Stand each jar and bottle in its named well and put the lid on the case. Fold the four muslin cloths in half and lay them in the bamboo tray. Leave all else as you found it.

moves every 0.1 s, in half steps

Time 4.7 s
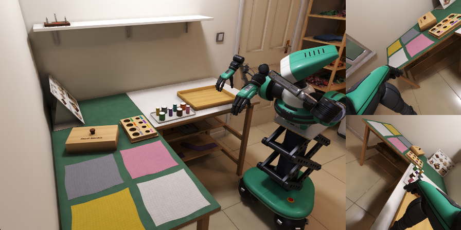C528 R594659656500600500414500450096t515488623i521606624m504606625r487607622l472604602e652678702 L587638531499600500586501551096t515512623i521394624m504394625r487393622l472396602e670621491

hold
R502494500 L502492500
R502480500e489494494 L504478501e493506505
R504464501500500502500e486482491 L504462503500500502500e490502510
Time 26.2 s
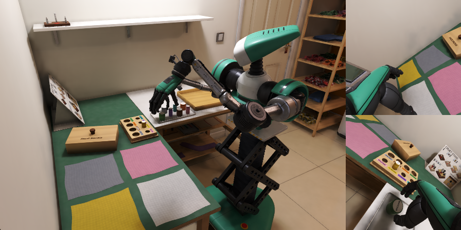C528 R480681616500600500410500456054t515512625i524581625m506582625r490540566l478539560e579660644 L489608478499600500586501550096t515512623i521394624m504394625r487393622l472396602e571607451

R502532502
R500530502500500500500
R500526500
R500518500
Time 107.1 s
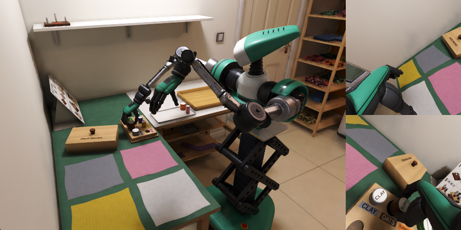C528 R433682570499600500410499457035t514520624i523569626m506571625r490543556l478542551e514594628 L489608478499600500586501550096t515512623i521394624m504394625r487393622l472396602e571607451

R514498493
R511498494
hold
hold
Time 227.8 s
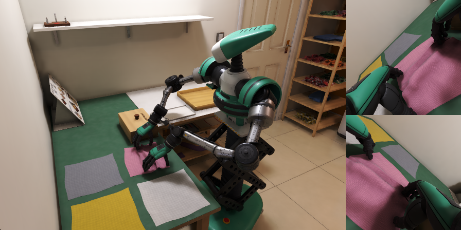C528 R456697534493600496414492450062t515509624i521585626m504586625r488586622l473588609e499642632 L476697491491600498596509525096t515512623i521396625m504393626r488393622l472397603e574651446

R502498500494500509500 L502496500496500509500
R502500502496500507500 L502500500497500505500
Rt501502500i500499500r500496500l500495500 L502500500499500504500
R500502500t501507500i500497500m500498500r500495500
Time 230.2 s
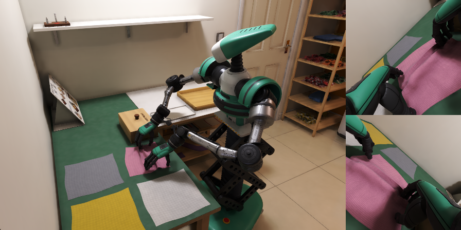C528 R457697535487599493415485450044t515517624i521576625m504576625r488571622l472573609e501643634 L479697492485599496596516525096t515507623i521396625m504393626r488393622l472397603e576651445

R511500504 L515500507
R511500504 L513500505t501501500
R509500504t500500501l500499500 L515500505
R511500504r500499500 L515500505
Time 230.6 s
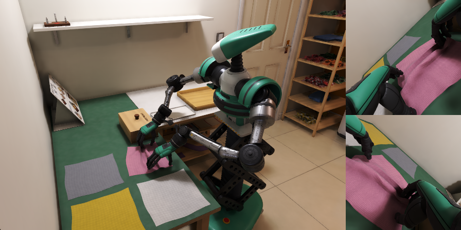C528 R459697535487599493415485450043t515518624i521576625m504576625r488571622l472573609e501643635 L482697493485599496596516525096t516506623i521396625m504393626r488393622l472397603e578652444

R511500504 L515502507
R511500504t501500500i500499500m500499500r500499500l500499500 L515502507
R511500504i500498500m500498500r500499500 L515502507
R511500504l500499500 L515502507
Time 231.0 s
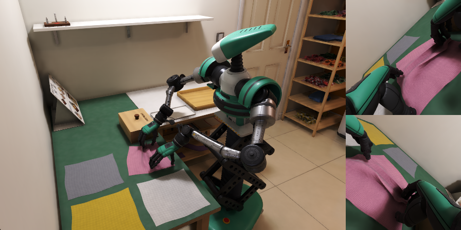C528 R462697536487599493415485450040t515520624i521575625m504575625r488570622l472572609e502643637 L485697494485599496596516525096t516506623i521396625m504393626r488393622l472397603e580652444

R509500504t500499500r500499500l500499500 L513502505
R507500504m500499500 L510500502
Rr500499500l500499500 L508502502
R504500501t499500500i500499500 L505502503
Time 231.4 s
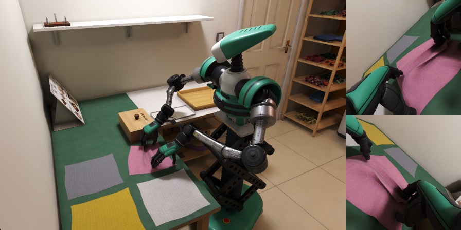C528 R463697537487599493415485450039t515520624i521574625m504574625r488569622l472571609e503643637 L487697495485599497596516525096t516506624i521396625m504393626r488393622l472397603e581652443

hold
hold
Rm500499500r500499500l500499500
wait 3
Ri500499500
Lt501503500
hold
Rt501500500m500499500
L502502500
hold
Rr500499500l500499500 Lt502503499
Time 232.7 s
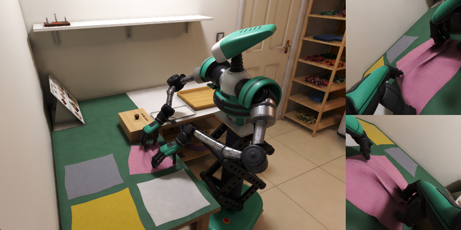C528 R463697537487599493415485450036t515521624i521572625m504572625r488567622l472569609e503643637 L487697495485599497596515525095t516505624i521396625m504393626r488393622l472397603e581652443

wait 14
Lt501503500
Lt501503499
hold
Lt501502500
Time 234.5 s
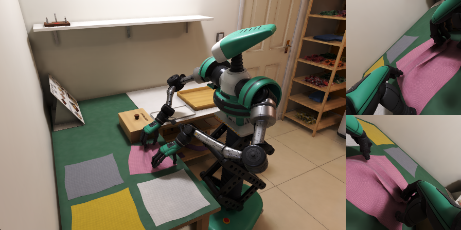C528 R463697537487599493415485450036t515521624i521572625m504572625r488566622l472569609e503643637 L487697495485599497596515525096t516505623i521396625m504393626r488393622l472397603e581652443

hold
Lt501502500
hold
Lt501503499
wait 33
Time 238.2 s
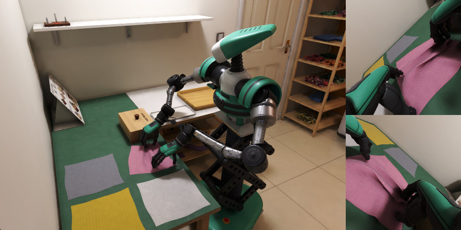C528 R463697537487599493415485450036t515521624i521572625m504572625r488566622l472569609e503643637 L487697495485599497596515525096t516505624i521396625m504393626r488393622l472397603e581652443

R500494500
R500486500
R500478502t500498500i500503500m500503500r500509500l501509500
R500472502t500492500i500508500m500509500r500514500l500514500e495484503
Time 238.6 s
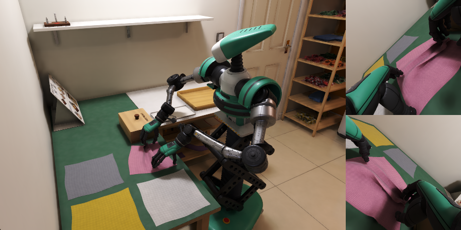C528 R463694537487599493415485450039t515520624i521574625m504573625r488571622l472574610e502642638 L487697495485599497596515525096t516505624i521396625m504393626r488393622l472397603e581652443

R496470499t500488500i500513500m500513500l500517500e492484500
R493470494t500504500i500496500m500496500r500494500l500496500e491488496
R483480492501500496500t500514500i500488500m500488500r500488500e490492490
R474488489503500495500i500488500r500488500l501491499
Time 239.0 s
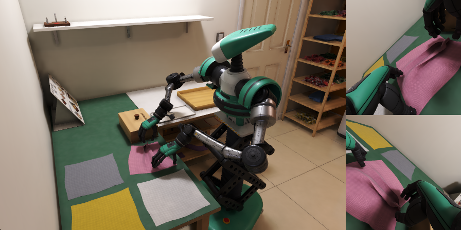C528 R461689536489599493414487450033t515523624i521571626m504571625r488569622l472574610e501640637 L487697495485599497596515525096t516506624i521396625m504393626r488393622l472397603e581652443

R468496487504500493500t500512500i500489500m500489500l500493499
R468498487504500493500t500501500i500498500m500499500r500496500l500493500
R468498487503500495500t501511497i500492498m500496499r500496500l500491500
R468498487503500495500t500502500i500495500m500496500l500497500
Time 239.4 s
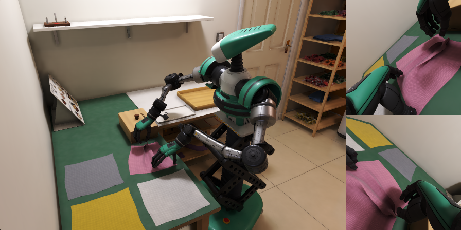C528 R455689534493600495414492450020t516530624i521565625m504566625r488564622l472566609e498639632 L487697495485599497596515525096t516506624i521396625m504393626r488393622l472397603e581652443

R470500488503500495500t499502500i500496500l500497500
R468500487505500495500t499499500i500501500m500499500
R468502487505502495500t501514495i500493497m500496498
R470504486503502495500t500501500i500499500m500499500
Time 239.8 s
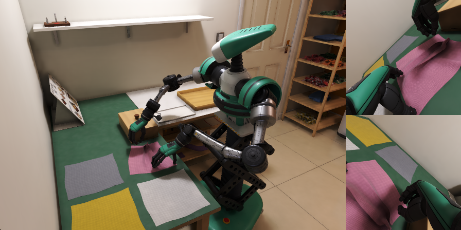C528 R448689531498600499413498450005t516539622i521558624m504560624r488562622l472563609e495639627 L487697495485599497596515525096t516506624i521396625m504393626r488393622l472397603e581652443

R472508488501500496500t501507498i500495499m500497499
R474514489t501511496i499493498m500496499
R478518489t499494502i500503501m500501500
R482522490t499496502i500503501m500501501
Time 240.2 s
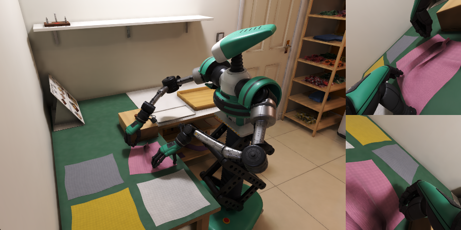C528 R443692529500600499414500450000t516543621i520556624m504558624r488562622l472563609e494640622 L487697495485599497596515525096t516506624i521396625m504393626r488393622l472397603e581652443

R487526493t499490504i501505502m500503502
R492528498m500501501
R498522500t500496501e501502496
R500516500i500501500
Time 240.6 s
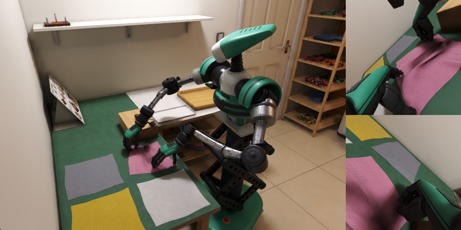C528 R441697528500600499414500450012t515533625i521560625m504561626r488562622l472563609e495641620 L487697495485599497596515525096t516506624i521396625m504393626r488393622l472397603e581652443

hold
R502504500
Lt502502499
hold
hold
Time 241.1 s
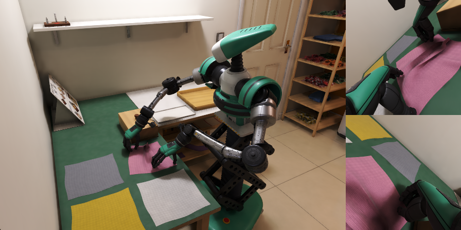C528 R441698528500600499414499450013t515533624i521561625m504561625r488562622l472563609e495641620 L487697495485599497596515525096t516506623i521396625m504393626r488393622l472397603e581652444

hold
hold
Rt501499500
hold
hold
hold
Rm500500499
hold
hold
hold
Rm500500501
Ri499499500
Rt501499501
hold
hold
Ri501500500
hold
hold
Rt500498500
hold
Lt502501500
hold
hold
Ri500501500
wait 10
Rm500501499
hold
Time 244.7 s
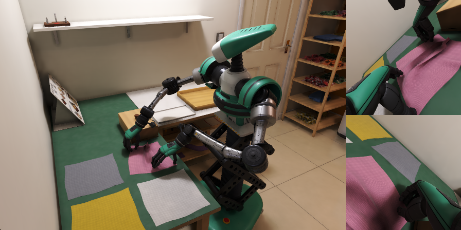C528 R441698528500600499414499450013t515533624i521561625m504561625r488562622l472563609e495641620 L487697495485599497596515525096t516506623i521396625m504393626r488393622l472397603e581652443

R502500500499500504500
R502500500496500507500m500500501
R502500500494500509500
R500500500494500507500
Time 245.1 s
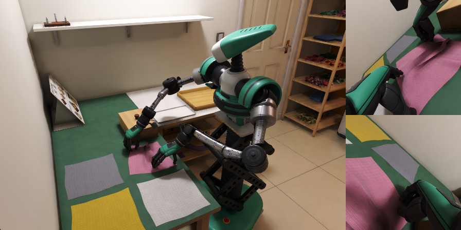C528 R441698528495600496414494450014t514533624i521561625m504561625r488562622l472563609e495642621 L487697495485599497596515525096t516506623i521396625m504393626r488393622l472397603e581652443

R498502500
R496502499
R493502496
R489502494 Lt502502500
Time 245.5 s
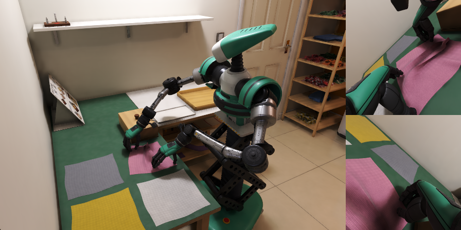C528 R441698527494600496414493450017t514529625i521561625m504561626r488562622l472563609e495642621 L487697495485599496596515525096t517506623i521396625m504393626r488393622l472397603e581652444

R486504491t501501500
R484504489t502504500
R480504488t502507499
R478506487t502509499
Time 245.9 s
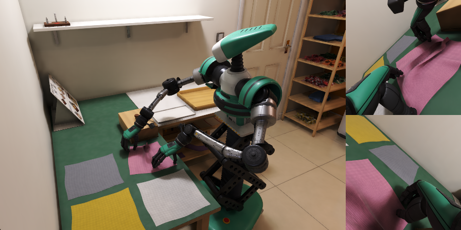C528 R438697525494600496414493450019t515527626i521561625m504561626r488562622l472563609e495642618 L487697495485599497596515525096t517506623i521396625m504393626r488393622l472397603e581652444

R478506485t502509498
R480504486t502510498
R478504487t502509498
R478502485t501504499
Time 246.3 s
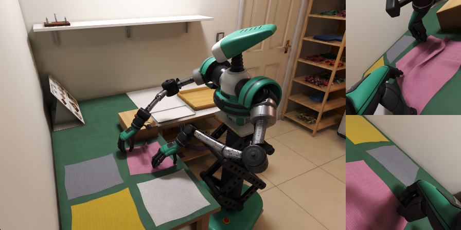C528 R434698523495600496414493450012t516534624i521561625m504561626r488562622l472563609e494642614 L487697495485599497596515525096t517507623i521396625m504393626r488393622l472397603e581652444

R478502485t500503499 Lt501501500
R480502486500500502500
R480502488
R480502488t500501500
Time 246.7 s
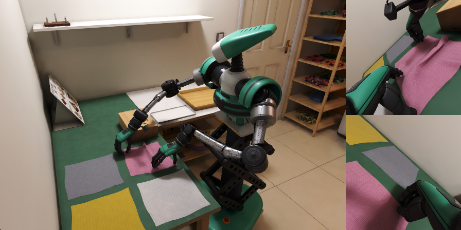C528 R430698520494600496414493450012t516534624i521561625m504561626r488562622l472563609e493642610 L487697495485599497596515525096t517507623i521396625m504393626r488393622l472397603e581652444

R480502486
R480502486
R482502488
R484504491t500503499
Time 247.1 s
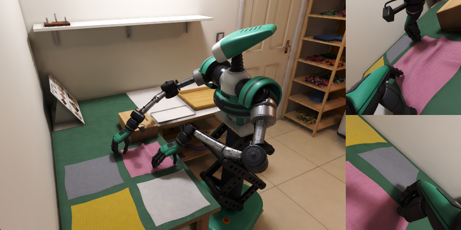C528 R426698517494600496414493450014t515532625i521561625m504561626r488562622l472563609e493641605 L487697495485599497596515525096t517506623i521396625m504393626r488393622l472397603e581652444

R487504491
R489504494 Lt500501500
R491502494t500504499
hold
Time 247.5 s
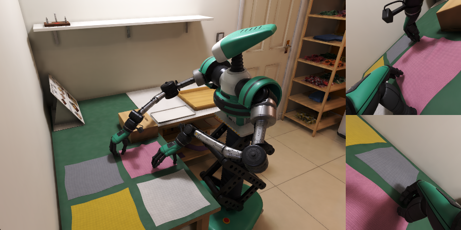C528 R425698516494600496414493450013t515533624i521561625m504561626r488562622l472563609e493641602 L487697495485599497596515525096t517506624i521396625m504393626r488393622l472397603e581652444

R496502497
hold
hold
hold
hold
Rt501501500
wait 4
Rt501500500
hold
hold
Lt500501499
Rt500500501
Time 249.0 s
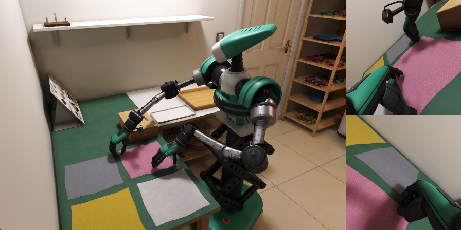C528 R424698516494600496414493450013t515533624i521561625m504561626r488562622l472563609e493641602 L487697495485599497596515525096t517506623i521396625m504393626r488393622l472397603e581652444

Lt500502499
hold
hold
Rt501499500
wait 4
Rt500499500 Lt499501500
R500500500 L500498500
R500492500 L500492500
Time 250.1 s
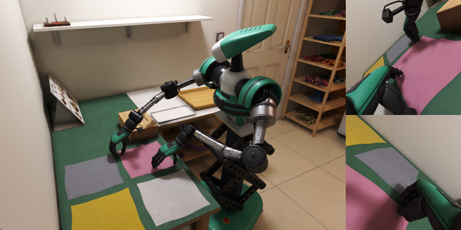C528 R424698516494600496414493450013t515533625i521561625m504561626r488562622l472563609e493641602 L487697495485599497596515525096t517507623i521396625m504393626r488393622l472397603e581652444

R502478502t500498500e494486509 L498486500
R511466506t500499500 L496476497t499503501
R522464513 L493472496t499504500
R536478522502498498500t500501500 L487480493501498496500
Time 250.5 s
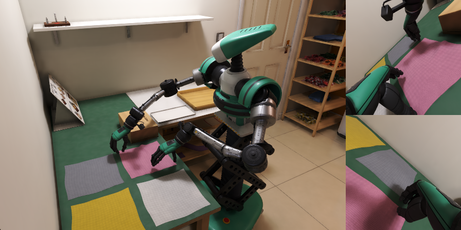C528 R426693517494600496414492450014t515532625i521561625m504561626r488562622l472563609e492639606 L487693495485599496596516525096t516510623i521396625m504393626r488393622l472397603e580651443

R545492530503496496500 L480490490502494492500
R550500533503494496500 L474494487502494492500t500501500
R551500531501494496500 L470496486504494493500e474492505
R551500531503496496500 L471498484504494493500
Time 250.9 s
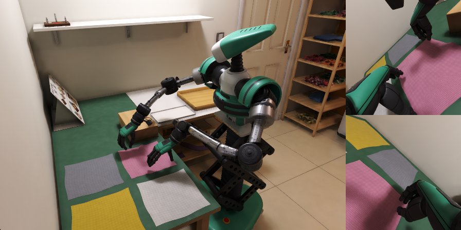C528 R437691523495600497415494447013t515533625i521561625m504561626r488562622l472563609e493639616 L481691492491600498595510529096t515513623i521396625m504393626r488393622l472397603e575650444

R551500531503496496500 L473498484502494492500
R549500530503496496500e508492542 L473496484501494494500
R545500528501496496500 L474498487501494494500
R536498522501496496500 L480498490501496494500
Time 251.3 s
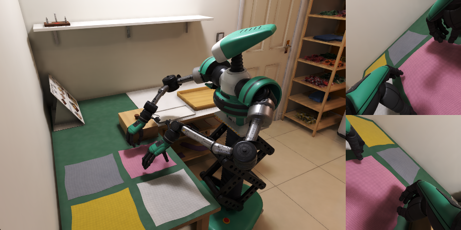C528 R446691529496600498417496445013t515533625i521561625m504561626r488562622l472563609e495638625 L476691489495600499594505533096t515512623i521396625m504393626r488393622l472397603e570649446

R527500516 L487498491501498496500
L493498494
R504500503
hold
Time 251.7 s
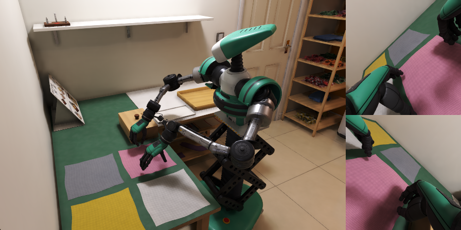C528 R450691532498600498417497444013t515533625i521561625m504561626r488562622l472563609e496638628 L474691488498600499594502534096t515512623i521396625m504393626r488393622l472397603e569649447

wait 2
Li499498499m500508500r500502500
Li498498499m500536493r500525500l501509504
Li496498499m501556471r501555484l504538504
Li496498499m502549455r502559458l507560483
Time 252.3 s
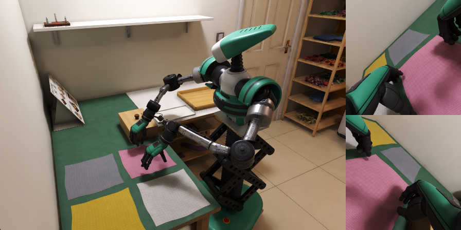C528 R450691532498600499417497444013t515533625i521561625m504561626r488562622l472563609e496638628 L474691488498600499594502534089t515512623i519397625m504419622r488410622l473404606e569649447

Lm500525463r502537446l505550457
Lm501507478r501512463l503523457
hold
Lm501500495r500499497
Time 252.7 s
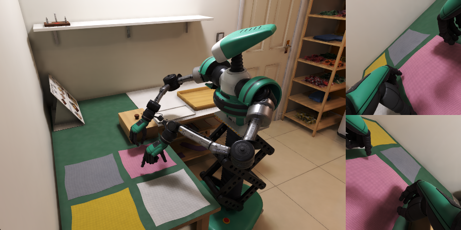C528 R450691532498600499417497444013t515533625i521561625m504561626r488562622l472563609e496638628 L474691488498600499594502534072t515512623i516395624m506456577r490460567l478462565e569649447

Lr500499499l501500498
Rt500494501i500508502m500496497r500498499 Ll501500498
Rt500480502i498523503m501485483r501487490l502494497
Rt500466501i496535500m502482466r502479473l506481485 Ll500500498
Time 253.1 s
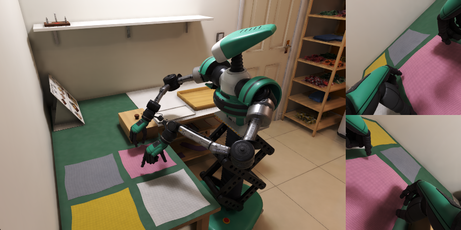C528 R450691532498600499417497444022t515526626i521571628m505555620r488557619l473562609e496638628 L474691488498600499594502534072t515512623i516395624m506456574r490459566l479462562e569649447

Rt500465498i495534496m502487460r502480454l508474466
Rt500474496i496522495m501496471r501492462l504484457 Ll500500498
Rm500500486r500500478l500496469
Ri499503499m500500495r500503492
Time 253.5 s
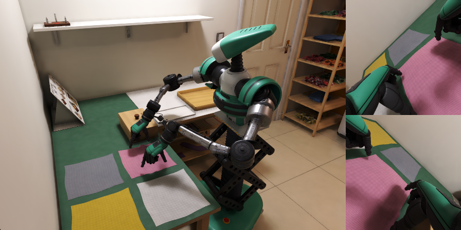C528 R450691532498600499417497444069t515489623i516605623m506542578r490539571l479538562e496638628 L474691488498600499594502534072t515512623i516395624m506456574r490459566l479462560e569649447

Rm500501496r500501496l500501496
Rr500501496
Rm500501498r500500498
Rr500500498
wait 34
R500500500t500509501i499489502 L500502500t500496501i500503501
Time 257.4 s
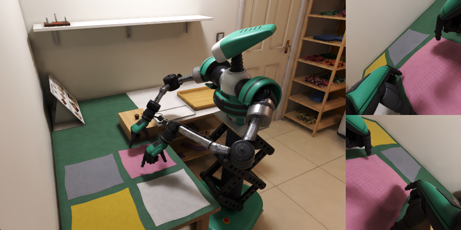C528 R450691532498600499417497444071t515488623i515606623m506543574r490540566l479539560e496638628 L474691488498600499594502534072t515512623i516395624m506456574r490459566l479462560e569649447

R500502500t500514501i499484502 Lt500491501i500509501
R502504500t500516501i500484501 L500504500t500489501i500511501
R502506500502500498500t500507501i500496501 L500506500t500487500i500512500
R502506500t500511500i501491500m500500499r500500499l500500499 L500508502t499488500i499511500
